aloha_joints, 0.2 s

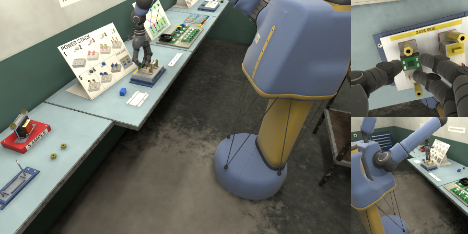R joints 121 23 -123 99 -68 25 -65, 786 -115 923, -2 -3 -100, -68 -73 4, 19, tips 0 -22 177, 15 24 179, -15 16 177. Torso joints 561. Base. Camera 751 1184 1579, -10 -77 -63, -99 11 3
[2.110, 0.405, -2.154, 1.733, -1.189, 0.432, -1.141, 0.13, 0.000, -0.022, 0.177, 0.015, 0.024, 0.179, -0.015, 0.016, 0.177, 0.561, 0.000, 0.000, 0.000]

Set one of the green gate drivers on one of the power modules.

[2.117, 0.406, -2.150, 1.732, -1.195, 0.439, -1.143, 0.04, 0.000, -0.021, 0.177, 0.015, 0.019, 0.178, -0.015, 0.018, 0.177, 0.561, 0.000, 0.000, 0.000]
